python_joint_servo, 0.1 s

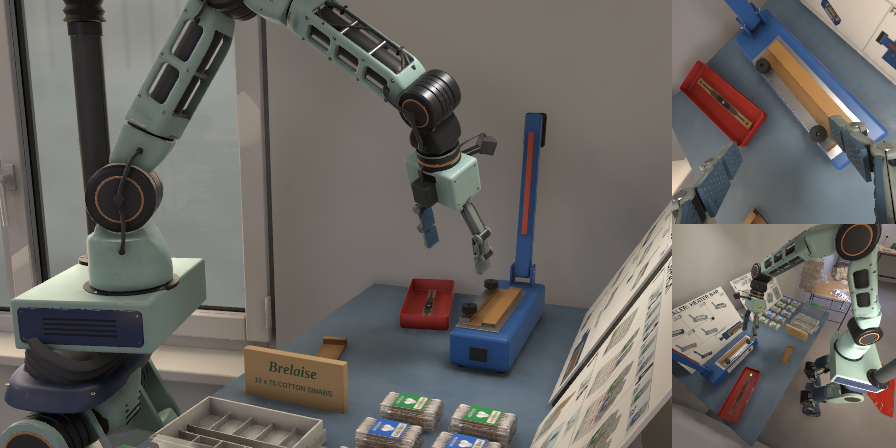R joints -14 25 -26 102 48 60 98, 548 76 180, 16 47 -87, 73 -64 -22, 99. Torso joints 364. Base. Camera 512 -1081 463, -13 97 -20, 99 13 -1
arm.servo_j([-0.239, 0.435, -0.451, 1.788, 0.838, 1.049, 1.708])
arm.gripper.move(0.099)
torso.move(0.364)
base.move(0.000, 0.000, 0.000)

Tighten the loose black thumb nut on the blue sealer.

arm.servo_j([-0.067, 0.410, -0.350, 1.853, 1.016, 1.134, 1.221])
arm.gripper.move(0.138)
